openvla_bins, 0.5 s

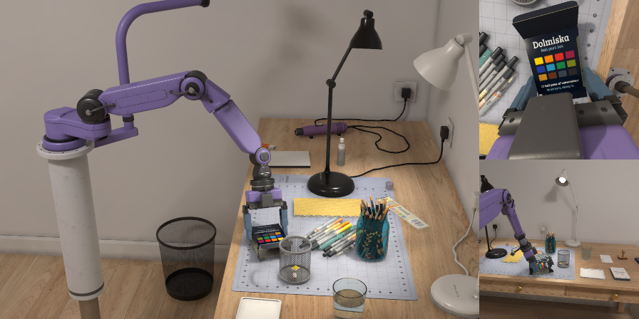R 77 207 1794, 9 99 5, -98 10 -17, 91. Camera 1718, -2 -91 -42

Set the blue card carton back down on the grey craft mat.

128 128 128 128 128 128 255
